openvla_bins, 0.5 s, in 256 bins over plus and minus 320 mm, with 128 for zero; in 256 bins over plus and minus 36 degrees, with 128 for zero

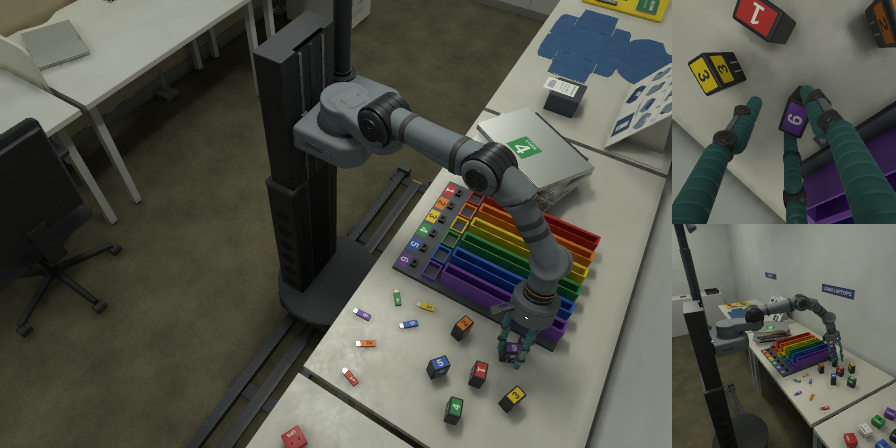R 441 317 1181, -3 80 60, -79 -38 47, 52. Base. Camera 1192, 0 -61 -79

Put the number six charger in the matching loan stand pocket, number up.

123 108 114 128 150 155 86 128 128 128
